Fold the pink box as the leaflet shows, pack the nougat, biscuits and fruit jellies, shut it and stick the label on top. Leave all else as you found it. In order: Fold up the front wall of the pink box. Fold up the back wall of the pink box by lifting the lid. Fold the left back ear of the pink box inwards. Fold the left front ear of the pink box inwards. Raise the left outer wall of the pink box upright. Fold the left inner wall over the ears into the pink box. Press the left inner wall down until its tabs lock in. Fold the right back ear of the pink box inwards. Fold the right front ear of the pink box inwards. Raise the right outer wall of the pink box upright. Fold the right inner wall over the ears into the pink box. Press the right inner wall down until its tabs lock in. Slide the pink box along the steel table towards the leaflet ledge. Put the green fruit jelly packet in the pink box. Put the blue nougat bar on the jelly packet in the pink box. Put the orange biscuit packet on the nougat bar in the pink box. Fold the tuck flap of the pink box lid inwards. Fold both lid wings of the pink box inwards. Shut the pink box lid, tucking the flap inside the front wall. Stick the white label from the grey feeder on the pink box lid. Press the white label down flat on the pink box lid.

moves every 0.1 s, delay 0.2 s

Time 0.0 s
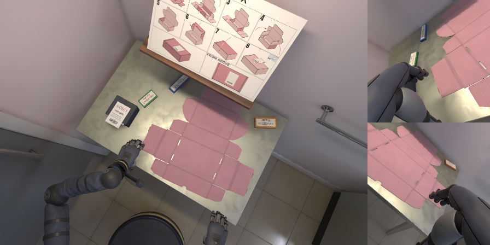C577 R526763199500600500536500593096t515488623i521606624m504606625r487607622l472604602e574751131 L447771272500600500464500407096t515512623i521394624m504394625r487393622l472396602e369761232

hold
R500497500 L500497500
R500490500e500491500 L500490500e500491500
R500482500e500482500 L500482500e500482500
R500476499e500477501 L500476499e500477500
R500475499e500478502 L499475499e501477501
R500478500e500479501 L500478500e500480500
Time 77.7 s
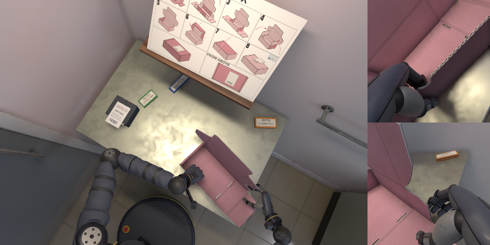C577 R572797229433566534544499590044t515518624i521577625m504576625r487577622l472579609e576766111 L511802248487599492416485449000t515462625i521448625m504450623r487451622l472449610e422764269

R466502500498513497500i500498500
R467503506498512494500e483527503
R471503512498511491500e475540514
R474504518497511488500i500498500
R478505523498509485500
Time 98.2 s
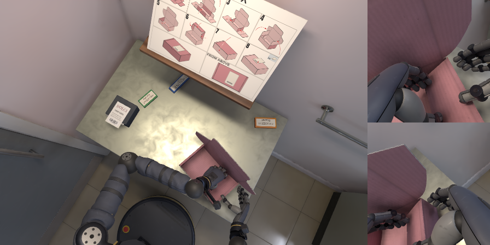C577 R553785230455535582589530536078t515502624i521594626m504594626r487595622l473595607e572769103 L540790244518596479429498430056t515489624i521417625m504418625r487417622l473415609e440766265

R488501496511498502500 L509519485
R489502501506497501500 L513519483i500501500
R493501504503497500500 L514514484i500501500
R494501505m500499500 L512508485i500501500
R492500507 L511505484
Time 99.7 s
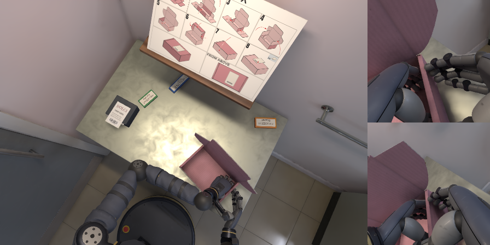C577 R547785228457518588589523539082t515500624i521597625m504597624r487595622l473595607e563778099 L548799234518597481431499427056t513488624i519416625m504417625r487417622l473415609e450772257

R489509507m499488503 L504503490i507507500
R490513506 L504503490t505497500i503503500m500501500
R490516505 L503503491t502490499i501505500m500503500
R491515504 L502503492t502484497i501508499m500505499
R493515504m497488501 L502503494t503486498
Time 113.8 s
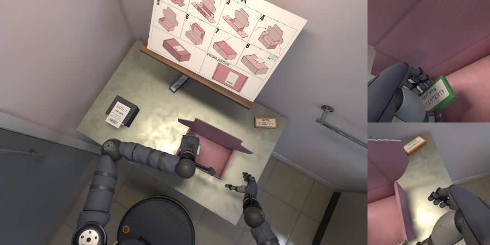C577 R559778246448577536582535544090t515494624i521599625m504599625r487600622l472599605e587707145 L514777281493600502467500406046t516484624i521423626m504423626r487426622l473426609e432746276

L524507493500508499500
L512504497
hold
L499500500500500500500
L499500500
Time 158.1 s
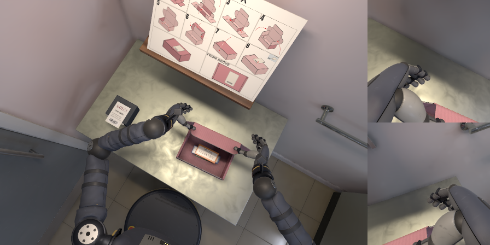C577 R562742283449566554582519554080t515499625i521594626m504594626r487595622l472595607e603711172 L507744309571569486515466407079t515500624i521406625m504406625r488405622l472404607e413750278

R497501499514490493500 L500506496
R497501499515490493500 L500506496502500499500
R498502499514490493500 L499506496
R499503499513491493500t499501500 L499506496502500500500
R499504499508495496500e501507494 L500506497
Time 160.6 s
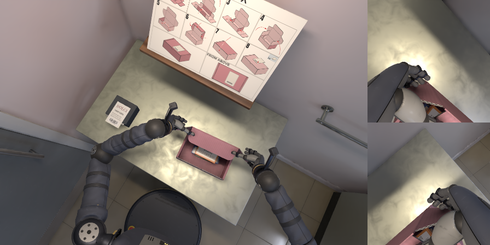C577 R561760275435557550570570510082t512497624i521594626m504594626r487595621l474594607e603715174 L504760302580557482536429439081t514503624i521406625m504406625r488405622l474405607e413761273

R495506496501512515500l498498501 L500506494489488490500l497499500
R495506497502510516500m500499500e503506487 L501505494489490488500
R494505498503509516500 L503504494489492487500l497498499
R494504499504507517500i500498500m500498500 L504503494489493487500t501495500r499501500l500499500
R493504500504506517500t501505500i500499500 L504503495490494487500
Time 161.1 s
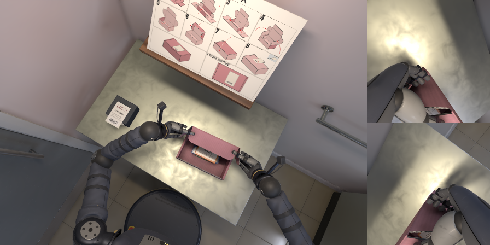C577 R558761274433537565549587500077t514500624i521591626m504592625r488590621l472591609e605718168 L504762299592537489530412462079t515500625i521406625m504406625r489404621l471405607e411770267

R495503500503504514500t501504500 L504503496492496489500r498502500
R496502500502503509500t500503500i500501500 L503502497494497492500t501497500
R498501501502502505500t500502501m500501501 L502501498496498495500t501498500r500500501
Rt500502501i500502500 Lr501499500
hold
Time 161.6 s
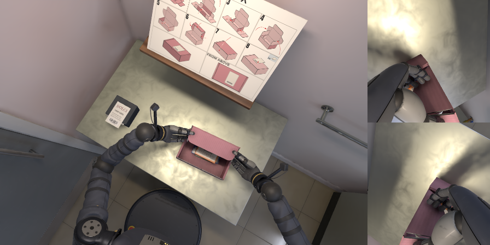C577 R556762274432520571530595502076t515500624i521591626m505592625r487589621l472591609e605722163 L506762297598520492517404476079t515499624i521406625m505405625r487406622l472404607e410777262

Rt500502500
Lm499502501
Rm499501500 Lt501501501i500496500m499499501r500497500l500498499
R499500501500499501500t500500501i500503500m499503500r500503500l500503499 L502500501499502500500t501508501i500493501m498491501r500492500l500493496
Rt501495500i500508500m499508500r500509500l500508497 L502499502498504500500t501509499m498489500
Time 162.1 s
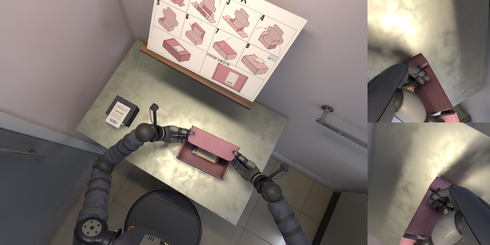C577 R556761274432519571529596502078t514498624i521592626m505592625r487589621l472591609e605722163 L506762297598519492517404477081t515501624i521405625m504405625r488404621l472404607e410777262

R499500501500499501500t500493500m499511500r500513500l500508496 L503498504496506500500t500508499i500495500m499489500r500494500
R499499502501499502500t500495499i500508499m500510500r500512500l500508496 L503498505494506500500t499504499i500497499m500494499
R499499502501499502500m500508500l499507497 L503497506492506501500t499501500
R499499501500499502500l499506497 L503497506490506503500m501500500
R500499501500500502500 L504497507488505504500t500494502i500499500m501504501
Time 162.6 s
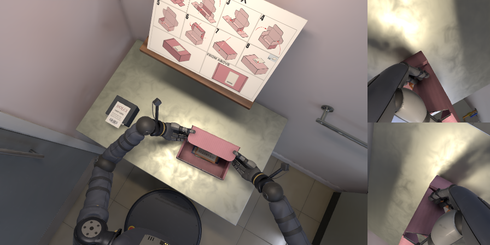C577 R556761274430518570526596502096t515488623i521603625m504604625r487604622l473599605e605723163 L507761299596519480516403484096t515512623i521399626m503391625r488396622l472397603e413774265

R500499501t500502501m499501500 L505497508485505504500t500490502i500502500m501507501
Rt500503501m499500500 L506497508484504505500t500501500i500497499e515479514
Rm499499500 L506498507484503506500m500507500e510475515
R499501500501499501500t499504501 L504503506486503505500i500498500e505477513
R498502498502497500500m500498500 L503508504490504503500i500499500m500505501e501484508
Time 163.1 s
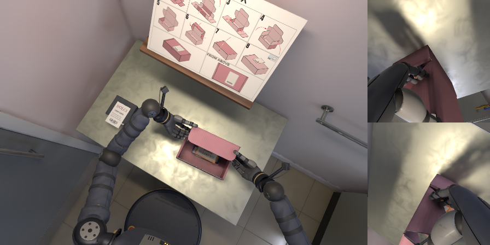C577 R556760274430517570525597502096t516488623i521603625m504607625r487604622l472603603e605723163 L509760302592522467526404509096t515509624i521396625m504394625r488396622l472397603e420763272

R497503495505494497500t499504501m500497501 L500511499500504498500m499504501
R496505493508490495500m499496501 L498512494510504494500i500501500
R496507491510488494500t499505501m499496501 L496510491514504493500t500499500i500501500
R495508491511488492500t499505501 L496507490514504493500
R495508491511488491500t499506500m499496500 L496505489514504493500m501499500
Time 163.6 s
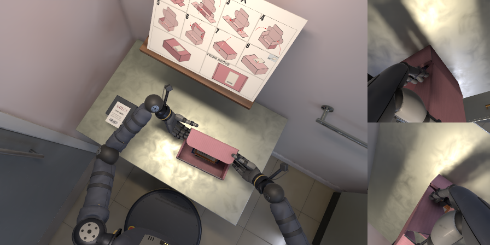C577 R554762271422515561530594516096t516489623i521603625m504605625r487604622l472603603e605725160 L508764301589520460523403503096t515510624i521397625m503399625r488396622l472397603e416763272

R495509490511488490500 L496505489514505493500i500501501
R496509490510488489500 L496506490514505494500m501498501
R496509491508489489500t497504501 L496505491513506495500
R497508493503490489500t497504501m500498501 L497504494510509500500i501500500
R498507494499491490500 L497503497507511506500m500499500
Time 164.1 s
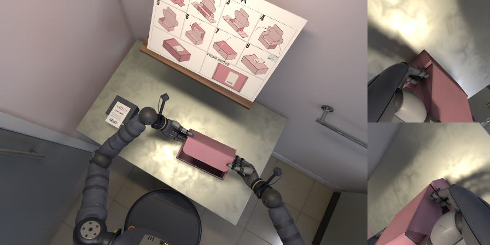C577 R551766265414521546542582540096t516491623i521604625m504603625r487604622l472603603e605727156 L505767296588521457511404476096t515510624i521397625m504397626r488396622l472397603e408769268

R499505496496492491500 L497502500505512510500i500499500
R500504496494493490500t498504501 L497501500504513511500
R500504497495493490500m500501500 L496501500505512511500
R499506496497493491500m500502500e500493508 L496502499506510510500
R498508496504493492500 L495503497509506506500t499500500
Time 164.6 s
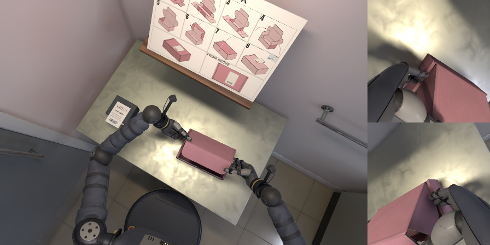C577 R551770262414539531550576541096t515491623i521604625m504602626r487604622l472603603e605726160 L503769294571540442519410462096t516510623i521397625m504396626r488396622l472397603e412762273

R496510496511493493500 L495504494512502502500
R496510496512495494500 L495505493512500500500
R498507497510497496500 L497504495509499499500
R498505500506498498500 L498503498505500499500t498499500
Rm500503499
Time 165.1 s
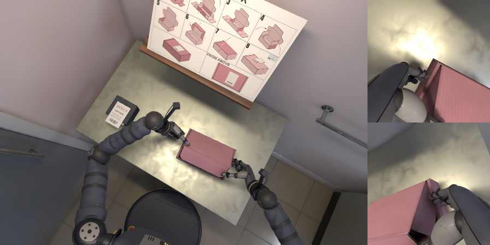C577 R550774260416545529553562557096t515492623i521604625m504601626r487604622l472603603e605726157 L500772292566554448522420445096t517510623i521397625m504396626r488396622l472397603e408762272

R499503501t499503500m500504499 Lt497499500
Rm500505499
Lt497499500
Rm500506500 Lt497498500
Lt498497500
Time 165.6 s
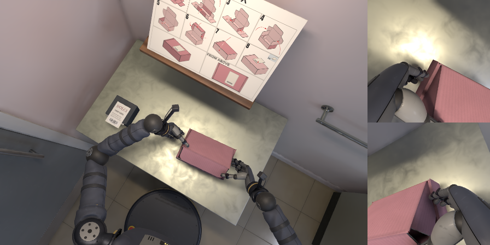C577 R549774259416546529554561559095t514493623i521604625m504602625r487604622l472603603e605726156 L500772292566554448521420444096t515510623i521397625m504396626r488396622l472397603e408762272

Lt498495501
Rt500504502i500498501m500500501r500499500
R499503502501499500500t500505502i500487501m500490501r500490500l500493503 L499501500501500500500
R499504502502499499500t501510502i500495501m500498500r500492500 L499502500503500500500
R498505501504499497500t501518502i500495501m500497500 L499502499505500499500
R497506500506499496500t501524501i500496501m499497500l500499501 L498502497506500499500
R498507500507499495500 L497503497507500499500t498497500
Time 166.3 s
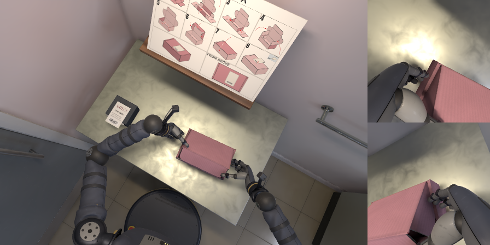C577 R550775260417547530554558560088t515495624i521596626m505598625r487596622l472597606e605727156 L500772292567555450521422441096t515508624i521397625m504396626r488396622l472397603e406762272

R499507501507499494500t500517500i500493501m499497501r500498500l500499501 L498504497507500499500
R499507502507500494500t500515499i501492500m499496501r500496500l500496502 L499504498507500499500
R498507501508500494500t500514499i501492500m499497501r500495500 L498504498508501499500t497495501
R498508500510500493500t501514498i501493499m499497500r500495500l500496502 L498505498510501499500
R497509499512500491500t501511499i501494500m499497500r500494500l500495502 L498506497513501498500
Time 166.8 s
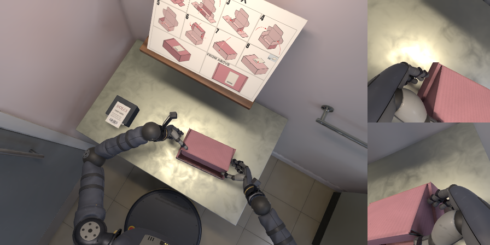C577 R549778260423552536560542568066t515510625i520591627m505591625r487594622l472594607e605729153 L499773290568560457519429432095t516507624i521397625m504396626r488396622l472397603e402764270

R496510498514500491500t500507499i501496499r500495500 L498507497514502498500t497496501
R497510498515500491500t500503500i501499500m498500501 L498508497515502499500
R497509499513500492500t501500500i501500500m498501501l500499500 L499507497513502499500
R498508499510499495500t501499500i501501500m498502501 L499505498509502499500t496497500
R498506500505499498500t501499500i501501500m498503501 L500504499505501499500t496498500
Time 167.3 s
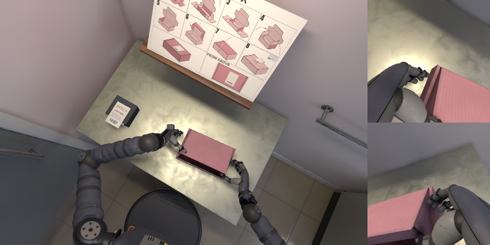C577 R549781259433554551566512574061t514512625i520588626m506588625r487587622l472589609e604736149 L498776289569566471515448416096t516507624i521397625m504396626r488396622l472397603e396766266

Ri501501500
Rt502501500 Lt495497500
hold
Rt502502500
R500503503499500501500t502502500 Lt495496501
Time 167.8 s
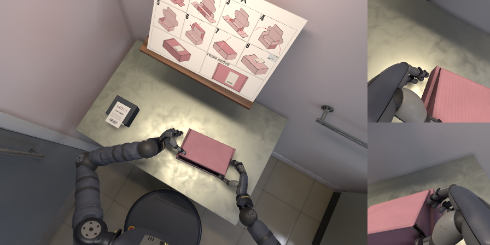C577 R548782258435553554566504575068t513507624i520590626m506589625r487586622l472588609e604738147 L497777288570567474514452413095t516507624i521397625m504396626r488396622l472397603e395767266

Lt495498500
Ri500501500m498503501 L500502501501500501500
Rt502501501r500502500l500502499 L499504501504501500500t495498500
Rt502497501i500503500m498505501r500506500l500505498 L498506500506501500500t495497500
R500502500t502495501i500503500m498506501r500508500l500507498 L497507500507501500500
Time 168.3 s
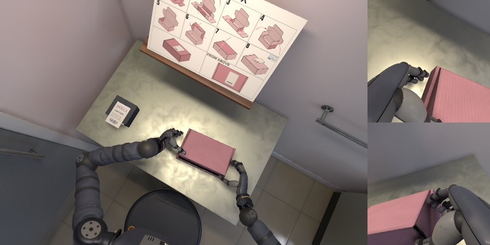C577 R548782258435553554566504575070t513505624i521591626m506588625r487586622l472588609e604738147 L498777288569567475514454413095t516507624i521397625m504396626r488396622l472397603e395767265

R502499496t503497500 L498506500508501500500e491500496
R506496490m498506500 L499506499510502499500t495496501
R512492485m497504500 L500508498513503499500t495497500
R520490482m499501500 L500509497516504500500t496498500
R524490483m500499500 L500509498516505500500t497498500
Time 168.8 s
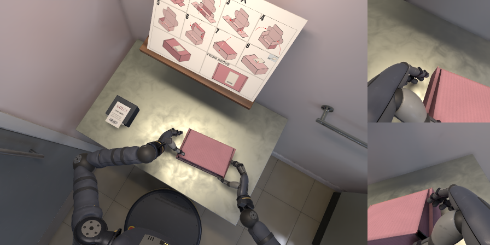C577 R550781255435553554566505575080t515499624i521594626m505595625r487594622l472596607e604734142 L497780288570570484511467406096t514507624i521397625m504396626r488396622l472397603e390768262

R518494489 L501510498514505500500t497497501
R509497495 L501511499512504500500
R504499498 L500509500507502500500t497498500
L499507500503500500500t498499499
hold
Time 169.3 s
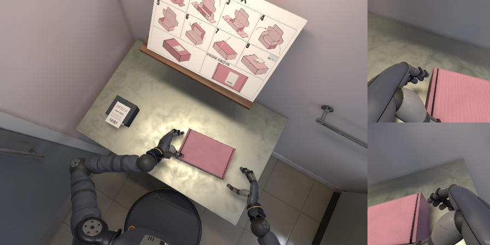C577 R559777248435553554566505575080t515499624i521594626m504595625r487594622l472595607e602729133 L497785287569572496503491400094t514506625i521397625m504396626r488396622l472397603e387771258

L500503501
Lt498497501
hold
hold
Lt497498500
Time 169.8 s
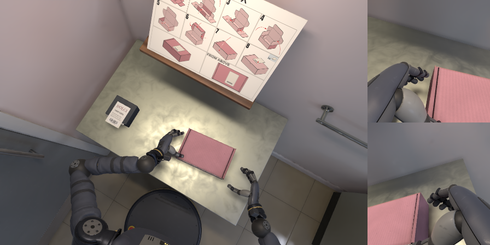C577 R559777248435553554566505575080t515499624i521594626m504595625r487594622l472595607e602728133 L497786287569572497503492400095t515507624i521397625m504396626r488396622l472397603e386772258

R500501501
hold
Lt497497501
L501502500t497498500
hold
Lt497498500r500501500l500499500
L501499500t499489501i500508500m500508499r500509500l500505503
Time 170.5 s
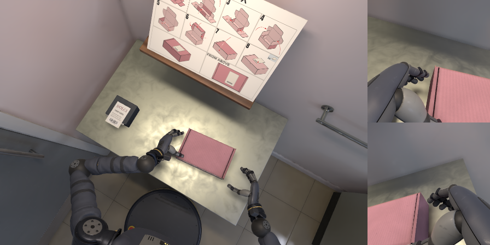C577 R559777248435553554566505575080t515499624i521594626m504595625r487594622l472595607e602729133 L497786287569572497503492400095t515507624i521397625m504396626r488396622l472397603e386772258

L501494500t499485501i500511500m500511499r500512500l501508504
L497489504503500501500i500511500m500511500r500512500
L492485509505500502500t500490499i500510499m500512500r500512500l500506503
L484486516509501503500t501488500i500512500m500512500r500512500l500509503e486484504
L475490523513501504500t501484500i500512500m500512500r500512500l500516502
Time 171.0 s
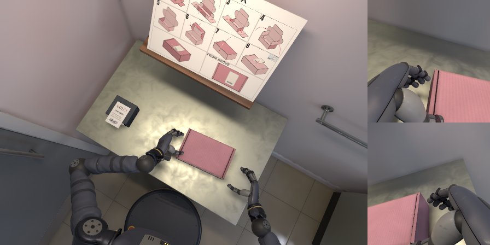C577 R559777249434553554566505575080t515499624i521594626m504595625r487594622l472595607e602729133 L495782289568573499503496400067t514492625i521410625m504409625r488410622l473405607e386770259

L469494528515501505500i500513500m500512500r500512500l500515501
L467497531516501506500t500491500i500512500m500512500r500512500l500512500
L466498533518501506500t500498500i500511500m500512500r500511500l500511500
L466499532518501506500t500498500i500505500m500505500r500505500l500506500e472481488
L465499526517500506500t500498500i500503500m500505500r500503500l500505500
